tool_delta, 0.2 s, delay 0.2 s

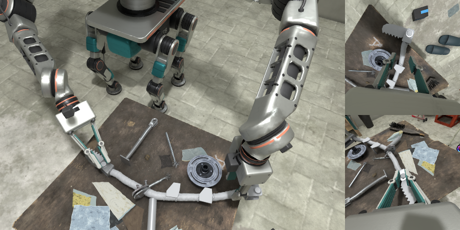R -190 694 359, 50 61 -62, -77 0 -63, 17. L 192 656 269, 0 100 0, 12 0 -99, 46. Camera 750, 3 79 61, 100 -4 0

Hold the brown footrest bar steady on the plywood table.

R500500500500500500513 L497499540500499500490
